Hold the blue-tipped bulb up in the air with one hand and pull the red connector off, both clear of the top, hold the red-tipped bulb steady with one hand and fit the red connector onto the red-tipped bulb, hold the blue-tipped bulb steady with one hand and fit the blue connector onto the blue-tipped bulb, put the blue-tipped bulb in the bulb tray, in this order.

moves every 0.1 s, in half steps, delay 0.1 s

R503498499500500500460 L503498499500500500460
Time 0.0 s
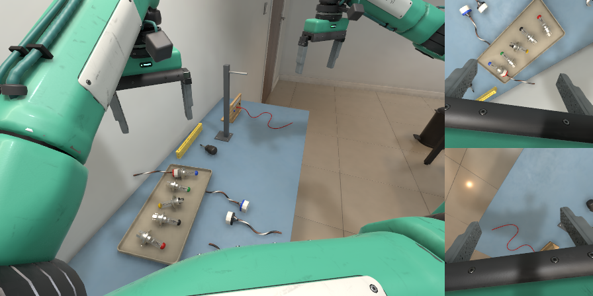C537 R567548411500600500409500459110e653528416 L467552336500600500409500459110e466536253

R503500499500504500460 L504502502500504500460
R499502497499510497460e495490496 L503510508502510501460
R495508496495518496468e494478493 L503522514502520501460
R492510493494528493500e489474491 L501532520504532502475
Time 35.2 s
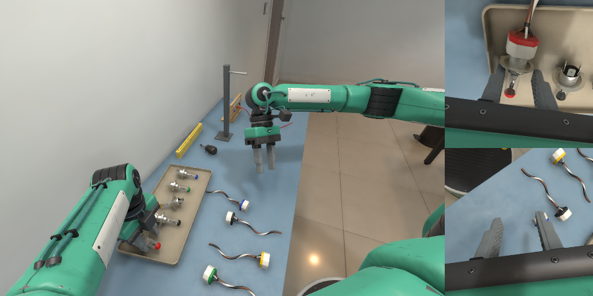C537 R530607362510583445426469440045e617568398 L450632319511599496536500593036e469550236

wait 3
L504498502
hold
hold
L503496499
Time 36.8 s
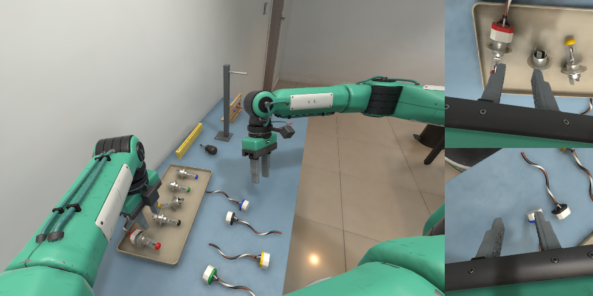C537 R524613357504594467437477426042e613564396 L452619332503600498531501595036e467549243

R477522478532488517500 L535498605505490519500
R478520476531488519500 L536498603506490518500e483498595
R478520476531486519500 L534498602506488518500
R478520476530486517500 L533496604505488519500
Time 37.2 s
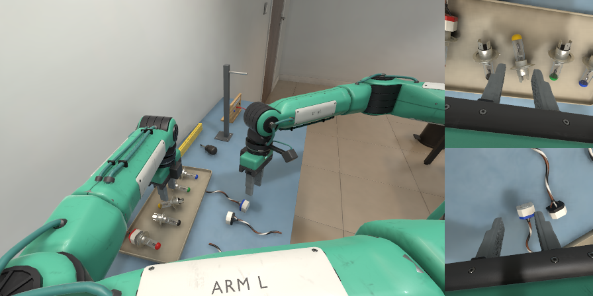C537 R519618352494599489446487417042e609561393 L459619354490600501523501597036e464549263

R477518478528488516500 L534498602506490518500
R482514482523492514500 L534498602506490518500
R490508487516494509500 L532502595504490517500
R496502494508496506500 L526510569504494512500
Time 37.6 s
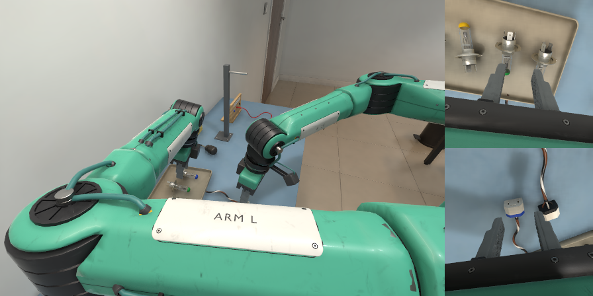C537 R515621348485599505453497412042e605558389 L465619376478598503516501599036e464550284

R501500498 L515518537503496508500e507504542
L504514510
hold
hold
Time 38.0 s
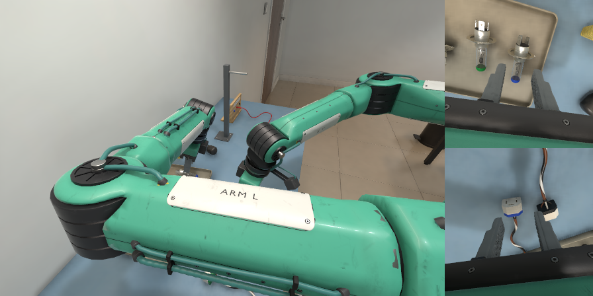C537 R514621348484599506454498411042e604558389 L467622381475597503514500599036e465551289

hold
R504512506501504498500 L500510500500502500500
R505530513503506499500 L496524500
R503550514503504499500 L491540501499502497500
R500558511503502499500 L491548501
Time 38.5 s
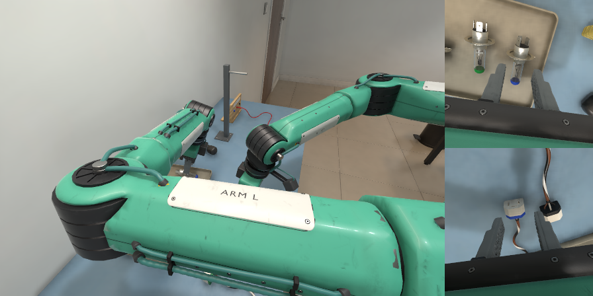C537 R515626350485599507451499413042e605561388 L466626381475597503515500599036e465553290

R498548504 L494540500
R501530503 L496524498
R503514499 L498508499
hold
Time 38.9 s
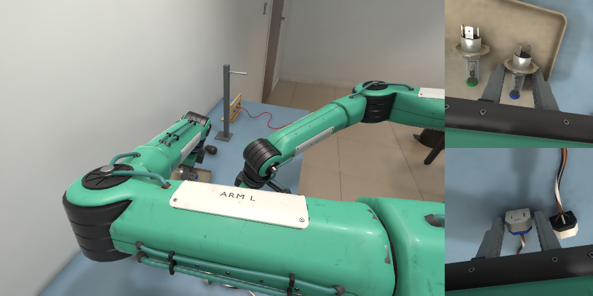C537 R514635351486599508451500413042e604565387 L464633381476597503515500599036e466555291

R503498499 L503498499
R502496501500500500460 L503498499502500501464
R502498501500500500460
R503498499500500500468
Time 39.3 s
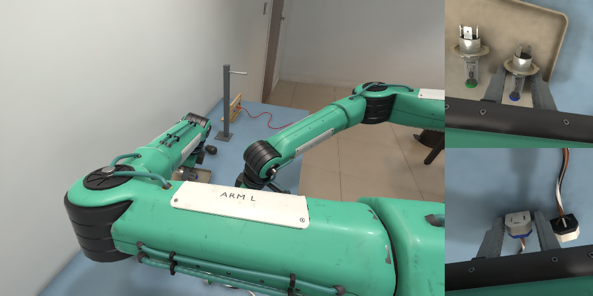C537 R514635351486599508451500413031e604565387 L464634381476597504515500599021e466555290

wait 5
L501496498
hold
hold
L503496499
hold
R503494499
R503478499
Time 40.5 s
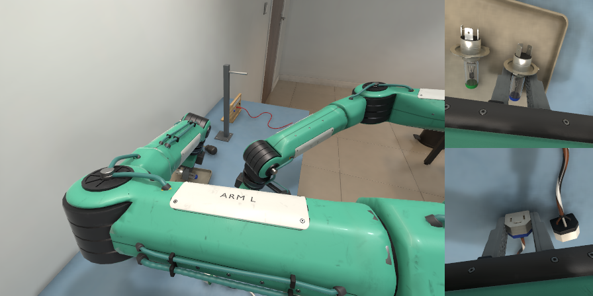C537 R514635351486599508451500413031e604565387 L464634381476597504515500599020e466555290

R502456501
R504428502494504500500
R508412501488506497500
R510428502479510494500
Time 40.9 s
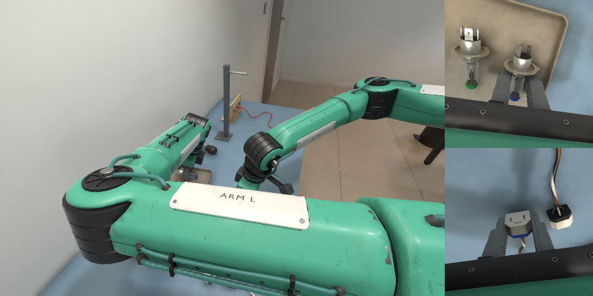C537 R514625352486599506449498414031e605559389 L464634381476597504515500599020e466555290

R512452503470514490500
R513472505466516488500
R512474507463516489500
R511474505465516490500
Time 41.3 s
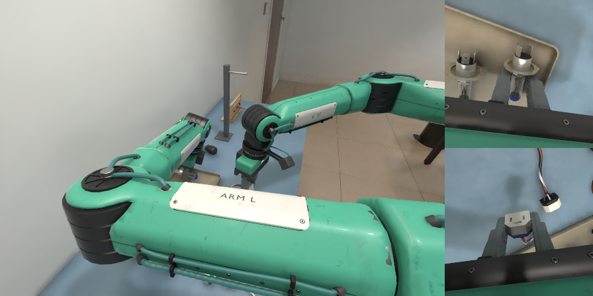C537 R516615352493599485441484421031e608561392 L464634381476597504515500599020e466555290

R511474505465516490500
R513472505466516488500
R513472505466518488500
R511472505465518490500
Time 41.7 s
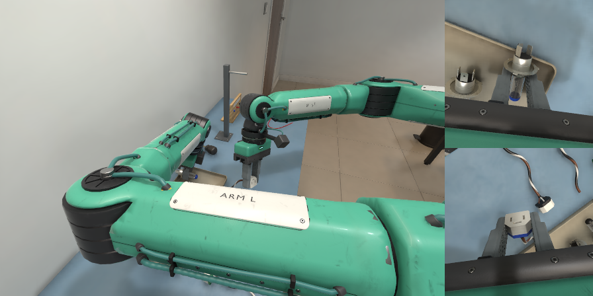C537 R518610354498592461430471434031e611565394 L464633381476597504515500599020e466555290

R511472505465516490500
R510470506465516490500
R510468506465516490500 L501496498
R510468506465516490500 L502480496
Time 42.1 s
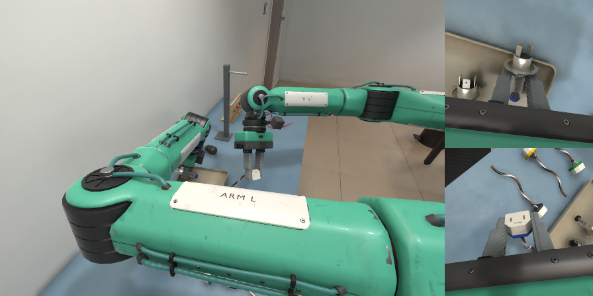C537 R520605355498579439421462452031e614571395 L464633381476597504515499599020e466555290

R510468506466516488500 L503458497
R510470506464516487500 L512428503498494499500e501472509
R510468506463516489500 L521410506495486496500
R510468508465516490500 L536424513493476491500
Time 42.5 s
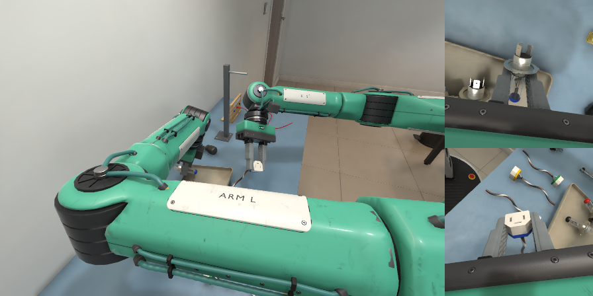C537 R521599357496561421413459473031e617576396 L465623381477597503512500599020e465550290

R509470510465516490500 L546454514492468488500
R507468509465516490500 L551470517492462488500
R507468509465516490500 L551472517492462488500
R509466510465516490500 L554472516492462488500
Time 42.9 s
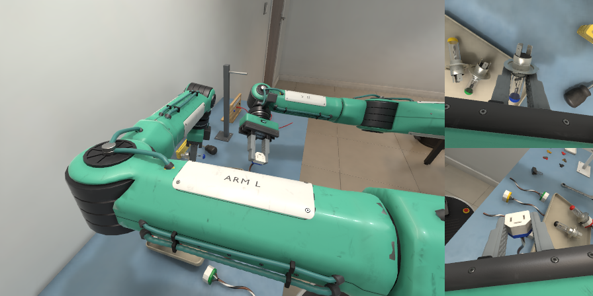C537 R522592359490540409408461493031e621582396 L474613385485599493489506599020e468548299

R509468510463516489500 L556472516490462487500
R509468510464516487500 L555474518491462485500
R508470512464516487500 L553474519493464486500
R507474514465514486500 L553474518492464488500
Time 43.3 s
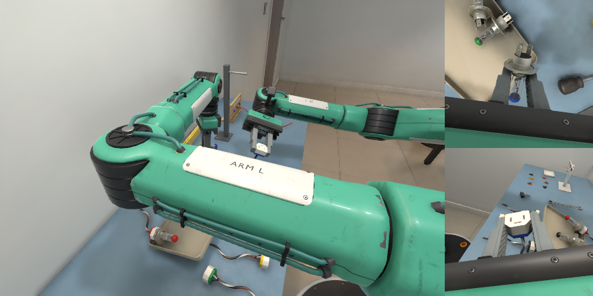C537 R524586361481517403405470513031e626590396 L485608389498599484463514592020e470548307

R506478511466514484500 L553472518492462488500
R508482512466514482500 L554472520492462488500
R509484515466514482500 L554472520493462486500
R507486514469512481500 L554472520493462486500
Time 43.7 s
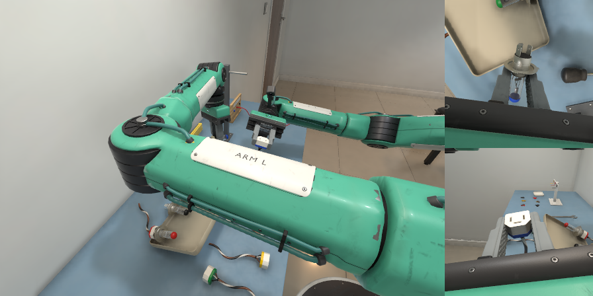C537 R525582364471496404405487529031e631597395 L495603393512597480441523578020e473548314

R507490516468512478500 L555472518493462486500
R507492516468512478500 L553472519490464487500
R507492516467512480500 L554472520490464487500
R507492516469510481500e512522492 L554472522492462488500e512482522
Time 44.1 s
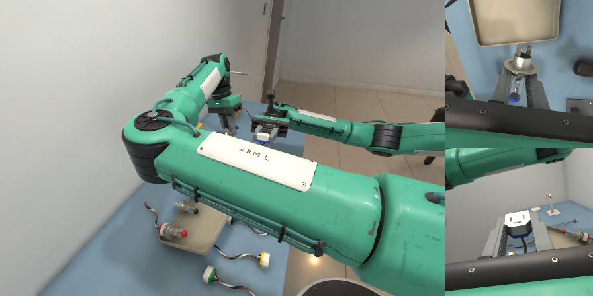C537 R525581368462480410408509537031e637604393 L506597397526594478426534557020e476549319

R507492516468510478500e527530492 L554472522493462486500e510482517
R507492514468512478500e532534491 L554470522493462486500e510492517
R508496516468512478500e534536490 L554474522493462486500e508504516
R506492518468512478500 L555470525493462486500
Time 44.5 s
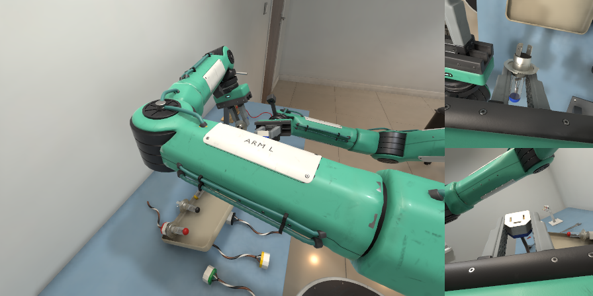C537 R526580371450467420414532540031e644611391 L517592402541590482416544533020e477546321

R506494518468512478500 L554472522492462488500
R506494518468512478500 L554472522492464488500
R508494518468510478500 L549472522492466488500
R508496518468510478500 L540478519494472489500
